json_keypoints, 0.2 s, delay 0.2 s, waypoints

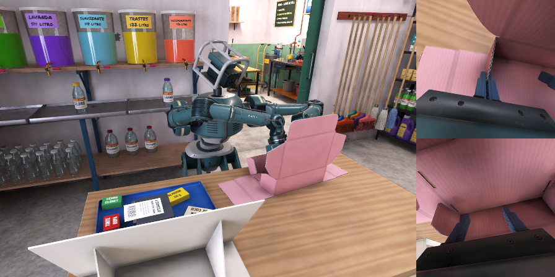R 493 130 909, 48 5 -87, -10 100 0, 73. L 457 292 896, 58 3 -82, 6 -100 1, 2. Base. Camera 1210 -423 1429, -87 27 -40, 30 95 0
{"right": {"points": [435.4, 123.8, 1014.4, 497.7, 83.3, 909.2, 488.8, 176.2, 909.5]}, "left": {"points": [387.2, 288.6, 993.5, 457.3, 281.0, 895.7, 456.0, 303.0, 895.5]}, "base": [0.0, 0.0, 0.000]}

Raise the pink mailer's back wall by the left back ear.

{"right": {"points": [373.3, 70.1, 1071.7, 435.3, 34.9, 967.2, 430.1, 114.5, 967.9]}, "left": {"points": [389.8, 289.9, 987.5, 456.6, 282.6, 887.6, 455.5, 302.6, 887.4]}, "base": [-0.3, 0.0, 0.000]}
